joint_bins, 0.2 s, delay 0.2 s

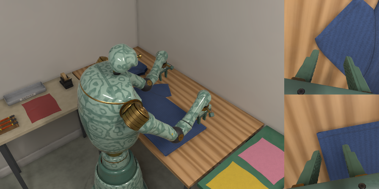R joints 47 5 -23 81 143 143 44, 555 -146 91, 10 2 -100, -97 -24 -10, 40. L joints 58 -16 48 82 2 -127 106, 554 363 101, 12 3 -99, -96 -24 -12, 47. Torso joints 339. Base. Camera -252 -1015 1245, 32 70 -64, 91 -42 -2

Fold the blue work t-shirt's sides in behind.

132 122 133 110 128 118 129 93 133 138 128 102 125 136 134 109 128 128 128 128
